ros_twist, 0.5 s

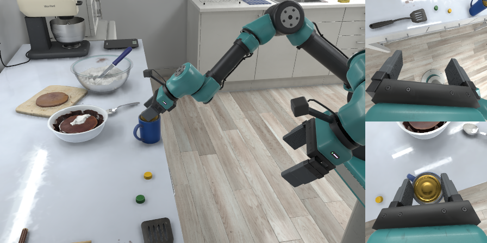R 859 -220 120, 72 -12 -68, -16 -99 0, 60. L 584 319 299, 57 -33 -75, -37 -92 13, 94. Camera 860 800 691, -10 -85 -52, -99 12 1

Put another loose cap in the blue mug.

right_twist: {linear: {x: 0.000, y: 0.000, z: 0.001}, angular: {x: 0.00, y: 0.00, z: 0.00}}
right_gripper: {position: 0.072}
left_twist: {linear: {x: 0.000, y: 0.000, z: 0.000}, angular: {x: 0.00, y: 0.00, z: 0.00}}
left_gripper: {position: 0.094}
